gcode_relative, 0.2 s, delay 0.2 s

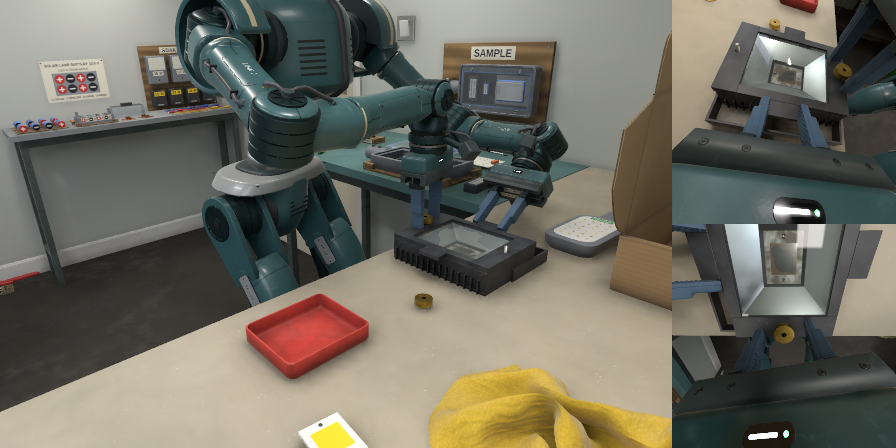R 376 -61 66, 1 0 -100, -1 -100 0, 54. L 475 2 51, -19 -80 -57, -97 23 0, 39. Base. Camera 727 -794 375, -56 74 -37, 80 59 -3

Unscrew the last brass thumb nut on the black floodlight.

T1 G91 G1 X0.0 Y-0.5 Z-0.1 A0.6 B-0.1 C-25.2 S13.9
T2 G91 G1 X0.0 Y0.0 Z0.0 A0.0 B0.0 C0.0 S0.0
